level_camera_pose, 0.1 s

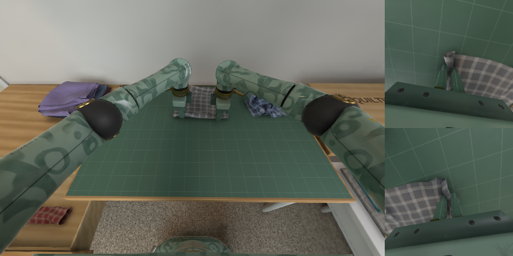R 116 468 439, -1 100 1, -7 1 -100, 11. L -47 468 454, 0 100 1, 7 -1 100, 10. Base. Head 0 52. Camera 1282, 0 78 62, 100 0 0
R529617360499600501493501400011 L488617364500600501507499600010 B500500500 E500500

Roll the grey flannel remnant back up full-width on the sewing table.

R529617360499600500493500400010 L488618363500600501507499600009
